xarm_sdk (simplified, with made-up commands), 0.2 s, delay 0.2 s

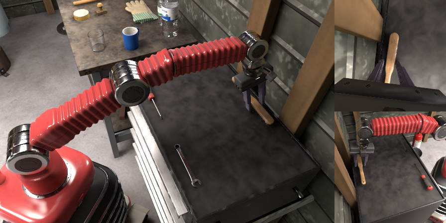R 531 -643 31, 9 -24 -97, -69 69 -24, 46. Camera -273 -611 806, 61 26 -75, 38 -92 0
arm.set_servo_cartesian([530.8, -643.4, 30.5, -166.2, -6.1, -136.6])
arm.set_gripper_position(306)

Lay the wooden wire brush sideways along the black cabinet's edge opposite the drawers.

arm.set_servo_cartesian([529.1, -638.7, 47.1, -166.3, -6.1, -136.5])
